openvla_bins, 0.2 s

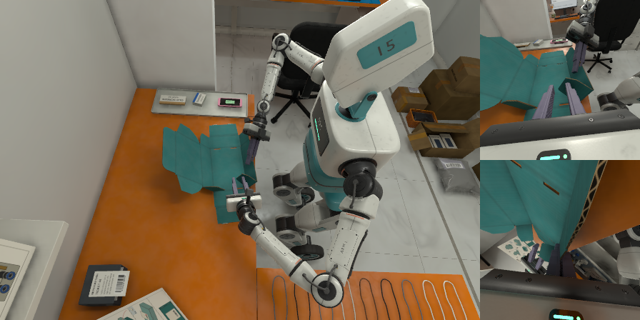R 42 11 1195, -26 97 -5, 79 24 57, 3. L -6 88 1109, -14 -49 86, 99 -9 11, 30. Base. Camera 1793, 5 -54 -84

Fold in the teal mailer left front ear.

128 128 128 128 128 128 0 124 144 105 123 128 128 139 128 128 128
